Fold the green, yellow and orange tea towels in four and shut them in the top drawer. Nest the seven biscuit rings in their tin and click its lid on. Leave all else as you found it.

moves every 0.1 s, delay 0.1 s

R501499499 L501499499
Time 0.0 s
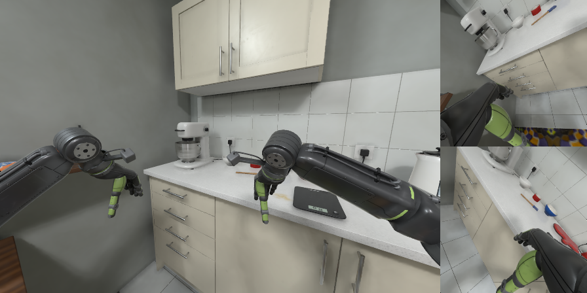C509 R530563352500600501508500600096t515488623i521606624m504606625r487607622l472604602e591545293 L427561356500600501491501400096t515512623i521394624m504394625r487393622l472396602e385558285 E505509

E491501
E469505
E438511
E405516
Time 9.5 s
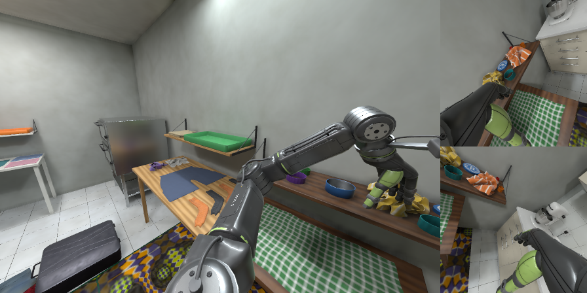C515 R628560230500600500598500518096t515488623i521606624m504606625r487607622l472604602e587542155 L605558330501600500402501482096t515512623i521394624m504394625r487393622l472396602e525556352 E580515

B479535580
B480534578
B481532573
B482530569
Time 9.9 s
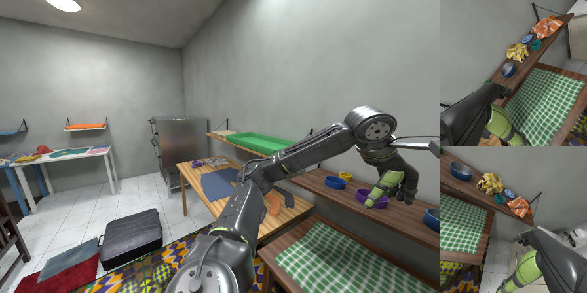C515 R628560229500600500598500518096t515488623i521606624m504606625r487607622l472604602e587542155 L605558329501600500402501482096t515512623i521394624m504394625r487393622l472396602e525556352 E580515

B484528563
B486525557
B488522550
B490519542
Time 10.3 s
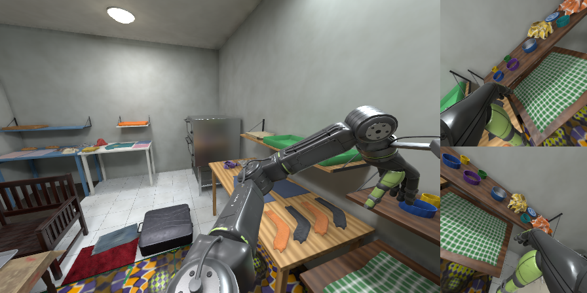C515 R629560229500600500598500518096t515488623i521606624m504606625r487607622l472604602e587542154 L605558329501600500402501482096t515512623i521394624m504394625r487393622l472396602e526555352 E580515

B492515534
B494511525
B497507516
hold
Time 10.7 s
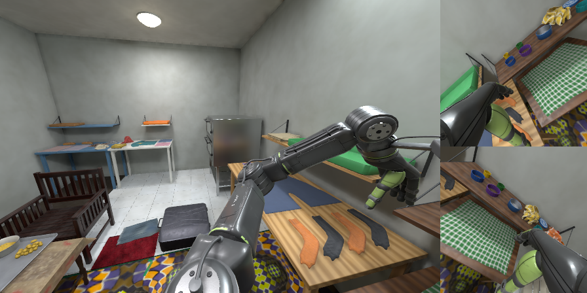C515 R629560229500600500598500518096t515488623i521606624m504606625r487607622l472604602e587542154 L606558329501600500402501482096t515512623i521394624m504394625r487393622l472396602e527555352 E580515

hold
hold
hold
hold
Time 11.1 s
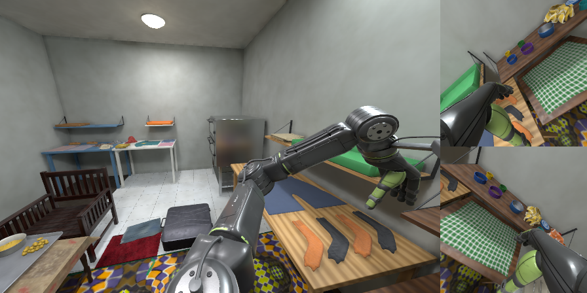C515 R629560229500600500598500518096t515488623i521606624m504606625r487607622l472604602e587542155 L606558329500600500402501483096t515512623i521394624m504394625r487393622l472396602e526556352 E580515

hold
hold
hold
hold
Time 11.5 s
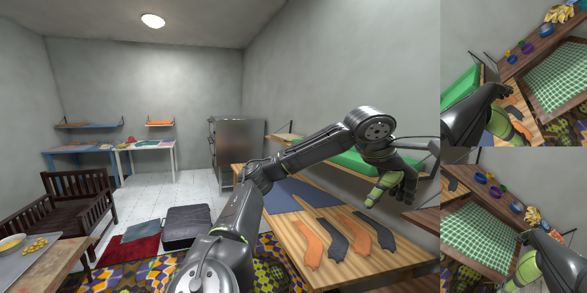C515 R628560230500600500598500518096t515488623i521606624m504606625r487607622l472604602e587542155 L605558330501600500402501482096t515512623i521394624m504394625r487393622l472396602e526556353 E580515

E499500
E487502
E464506
E432512
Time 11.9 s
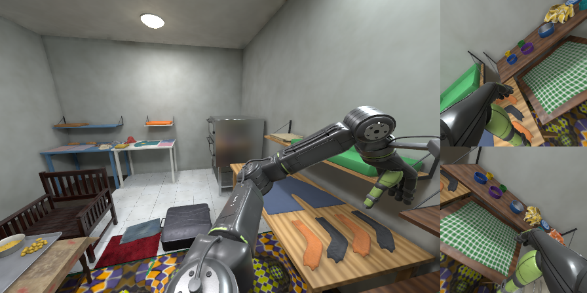C515 R629560231500600500598500519096t515488623i521606624m504606625r487607622l472604602e588542156 L604558331500600500402501481096t515512623i521394624m504394625r487393622l472396602e524556353 E579515

E401519
E374524
E355527
E344529
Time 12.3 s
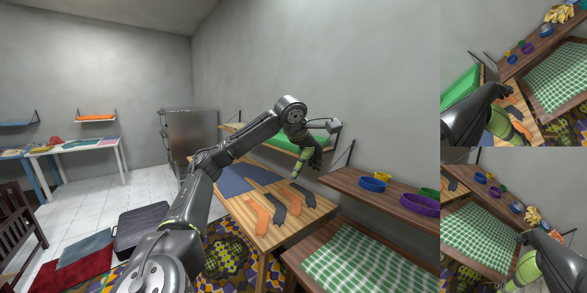C518 R622559268500600500588500547096t515488623i521606624m504606625r487607622l472604602e604541184 L570557356500600501411501454096t515512623i521394624m504394625r487393622l472396602e487554355 E563518

E344529
E355527
R500499498 E375524
E403518
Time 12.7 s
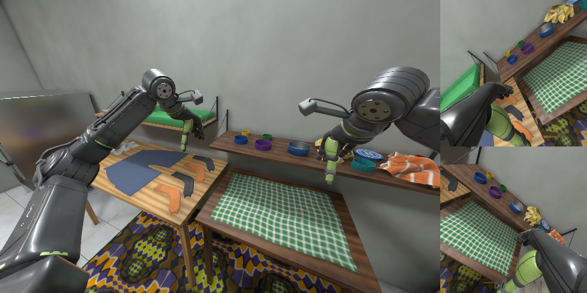C526 R562556339500600500534500594096t515488623i521606624m504606625r487607622l472604602e605537266 L464554370500600501465501406096t515512623i521394624m504394625r487393622l472396602e404551313 E520526

E437512
hold
hold
hold
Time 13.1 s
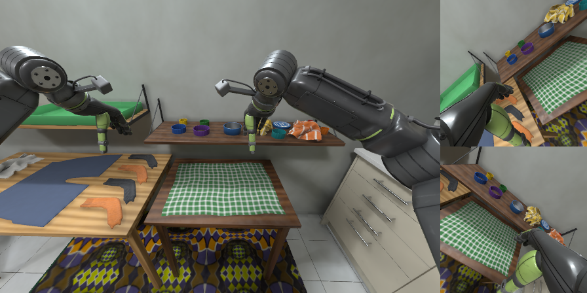C530 R521554354500600500501500600096t515488623i521606624m504606625r487607622l472604602e586536299 L418552350500600501499501400096t515512623i521394624m504394625r487393622l472396602e381550276 E501530

hold
hold
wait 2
B501498499
B504494496
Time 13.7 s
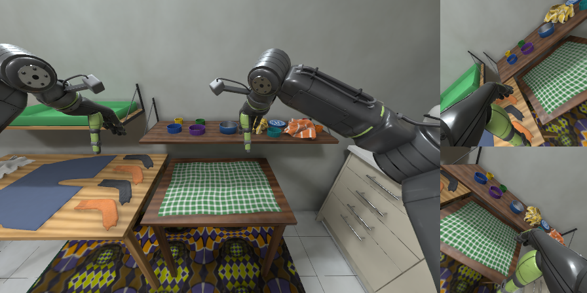C530 R519554354500600500499500600096t515488623i521606624m504606625r487607622l472604602e585536300 L416552349500600501500501400096t515512623i521394624m504394625r487393622l472396602e380549274 E500530

B509488491
B514482486
B518475482
L504499501 B522469478
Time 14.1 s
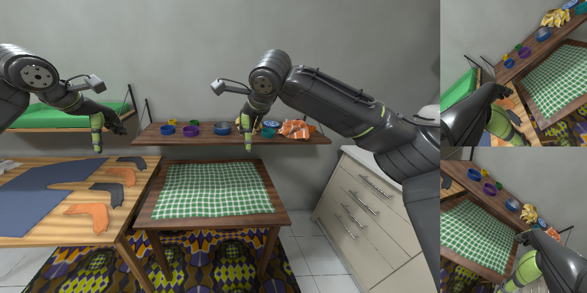C530 R519554355500600501499499600096t515488623i521606624m504606625r487607622l472604602e587536301 L417552349500600501500501400096t515512623i521394624m504394625r487393622l472396602e382549276 E500530

B525464474
B528460470
B531455467
B534451464
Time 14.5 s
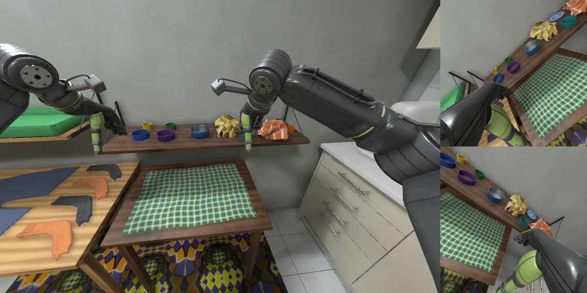C530 R519554354500600500499500600096t515488623i521606624m504606625r487607622l472604602e586536300 L417552349500600501500501400096t515512623i521394624m504394625r487393622l472396602e381549275 E500530

B536448462
B537445460
B539442458
B540440457
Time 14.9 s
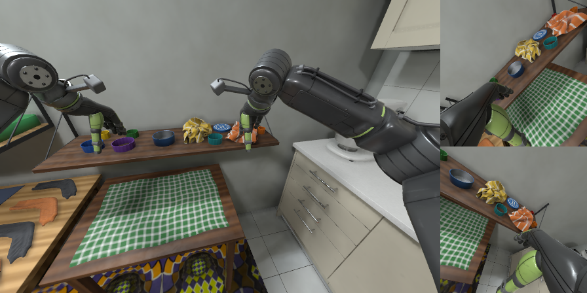C530 R519554354500600500499500600096t515488623i521606624m504606625r487607622l472604602e581536299 L417552349500600500500500400096t515512623i521394624m504394625r487393622l472396602e377549270 E500530

B541440457
B541440457
B540441457
B539443458
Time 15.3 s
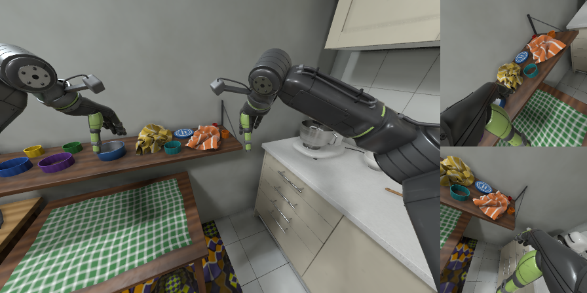C530 R519554354500600500499500600096t515488623i521606624m504606625r487607622l472604602e581536299 L416552348500600500500500400096t515512623i521394624m504394625r487393622l472396602e376549270 E500530

R500498497 B538444459
B537446461
B534450463
B532454466
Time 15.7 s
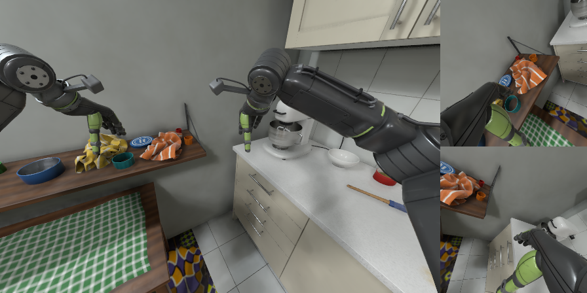C530 R519554354500600500499500600096t515488623i521606624m504606625r487607622l472604602e581535299 L416552348500600501500501400096t515512623i521394624m504394625r487393622l472396602e376549270 E500530

B529458470
B526462473
B522468477
B519474480
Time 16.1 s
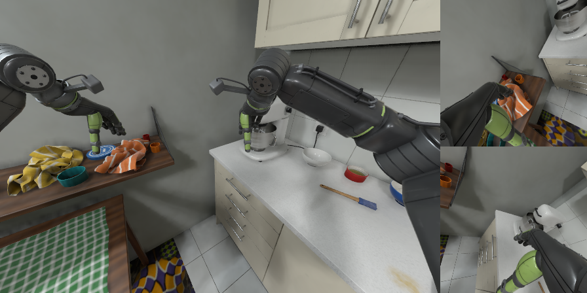C530 R519554354500600500499500600096t515488623i521606624m504606625r487607622l472604602e584535299 L416552348499600500500500400096t515512623i521394624m504394625r487393622l472396602e379549273 E500530

B515480485
B510486490
B506492494
hold
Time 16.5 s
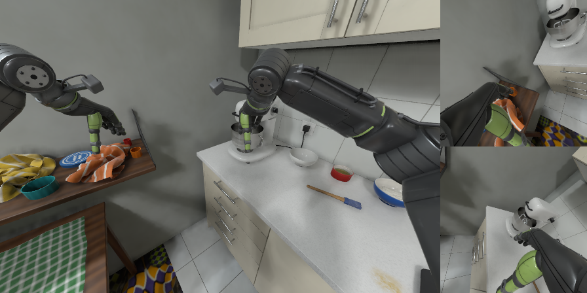C530 R518554354499600500499500600096t515488623i521606624m504606625r487607622l472604602e584535299 L416552348499600500500500400096t515512623i521394624m504394625r487393622l472396602e379549273 E500530

hold
hold
hold
hold
